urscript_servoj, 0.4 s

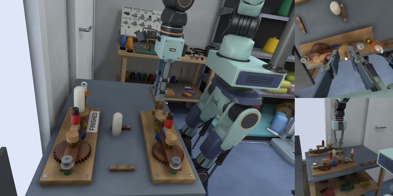R joints -55 32 -26 109 20 43 17, 412 259 174, 0 0 -100, 0 -100 0, 28. Torso joints 424. Base. Camera 572 824 447, -19 -87 -46, -98 14 15
servoj([-0.9667, 0.5615, -0.4621, 1.9096, 0.3532, 0.7525, 0.3012])
rq_move(204)
set_torso([0.424])
set_base([0.000, 0.000, 0.0000])

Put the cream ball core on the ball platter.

servoj([-0.8119, 0.7278, -0.4419, 1.6246, 0.3810, 0.8751, 0.2199])
rq_move(170)
